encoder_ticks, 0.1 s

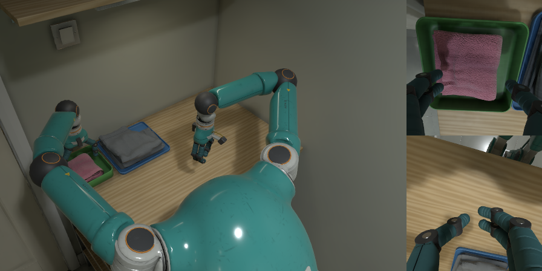R joints 115 78 -69 136 108 -89 -25, 349 -170 953, 0 -1 -100, -35 94 -1, 12, tips 0 -15 146, 12 14 146, -12 14 147. L joints 118 44 -94 55 -73 81 -53, 656 168 875, 0 0 -100, 6 -100 0, 96, tips 0 57 145, 12 -56 147, -12 -56 147. Torso joints 399. Base. Camera -296 373 1820, 57 -47 -67, -61 -79 4
3360,2931,1259,3597,3278,1033,1763,12,0,-15,146,12,14,146,-12,14,147,3389,2552,975,2673,1221,2974,1447,96,0,57,145,12,-56,147,-12,-56,147,399,0,0,2048

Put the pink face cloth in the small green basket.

3359,2931,1259,3597,3278,1034,1763,12,0,-15,146,12,13,146,-12,14,147,3399,2565,979,2688,1227,2989,1452,96,0,57,145,12,-56,147,-12,-56,147,399,0,0,2048
